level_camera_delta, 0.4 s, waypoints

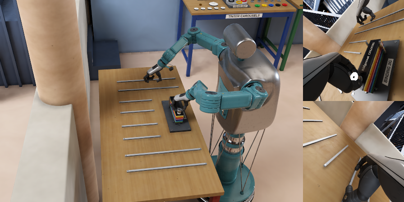R 39 1248 1824, 0 100 0, -99 0 -14, 32, tips 15 14 109, 16 79 110, 6 43 74. L 198 1223 1510, 0 100 -1, 92 0 -38, 21, tips 16 -29 124, 21 -64 125, 4 -65 125. Base. Camera 1333, 2 61 79, 100 -2 0

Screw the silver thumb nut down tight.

R500500500500500500501t500500500i500501500m500500500 L501500499501573499485t500486496i500507498m500505498 B500500500
